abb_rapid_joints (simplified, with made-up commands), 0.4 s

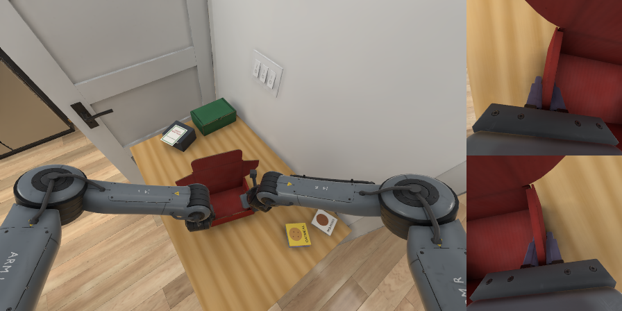R joints 84 15 -121 86 -42 -21 -42, 547 -40 20, 37 14 -92, 35 -94 0, 13. L joints 82 23 -118 101 -64 -37 9, 475 147 21, 38 15 -91, 35 -94 0, 14. Torso joints 508. Base. Head 4 55. Camera 232 5 771, 58 4 -82, 6 -100 0
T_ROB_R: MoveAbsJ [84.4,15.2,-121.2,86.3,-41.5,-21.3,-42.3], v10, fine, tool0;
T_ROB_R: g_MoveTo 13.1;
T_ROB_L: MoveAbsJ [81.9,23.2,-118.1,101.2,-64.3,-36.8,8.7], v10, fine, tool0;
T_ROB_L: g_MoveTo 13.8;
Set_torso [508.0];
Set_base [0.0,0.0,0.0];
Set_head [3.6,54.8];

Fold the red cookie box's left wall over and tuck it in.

T_ROB_R: MoveAbsJ [83.0,15.5,-122.0,86.4,-38.9,-23.4,-43.3], v20, fine, tool0;
T_ROB_R: g_MoveTo 10.1;
T_ROB_L: MoveAbsJ [81.7,23.4,-118.8,101.9,-63.5,-38.8,8.7], v10, fine, tool0;
T_ROB_L: g_MoveTo 7.3;
Set_base [0.1,0.1,0.0];
Set_head [3.5,54.8];
